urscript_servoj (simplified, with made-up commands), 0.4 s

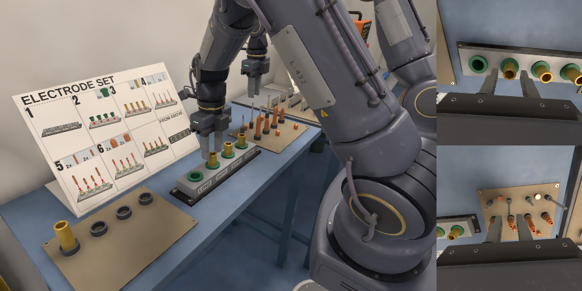R joints -10 38 -7 77 -17 67 11, 549 -206 141, 0 0 -100, 0 -100 0, 26. L joints -11 37 6 99 -29 54 34, 470 118 80, 0 0 -100, 0 -100 0, 42. Torso joints 528. Base. Camera 73 574 448, 55 -67 -50, -77 -64 0
right: servoj([-0.1690, 0.6590, -0.1245, 1.3513, -0.2976, 1.1769, 0.1880])
right: rq_move(194)
left: servoj([-0.1840, 0.6469, 0.0983, 1.7210, -0.5023, 0.9363, 0.6001])
left: rq_move(159)
set_torso([0.528])
set_base([0.000, 0.000, 0.0000])

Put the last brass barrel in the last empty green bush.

right: servoj([-0.1689, 0.6595, -0.1244, 1.3503, -0.2975, 1.1774, 0.1878])
left: servoj([-0.1225, 0.5264, 0.1107, 1.6618, -0.4542, 1.0828, 0.4629])
set_base([0.000, 0.000, 0.0001])
